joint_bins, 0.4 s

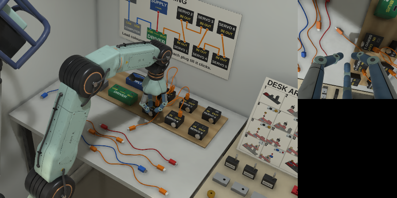R joints 8 7 88 3 74 6, 471 -58 112, -3 2 -100, 96 -26 -4, 24, tips 0 -20 147, 17 10 147, -18 10 147. Torso joints 56. Base. Camera -564 -673 1152, 66 40 -64, 56 -83 5

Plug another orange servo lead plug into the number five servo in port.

128 161 95 141 181 145 43 128 128 128 128 128 128 128 128 128 128 128 128 128
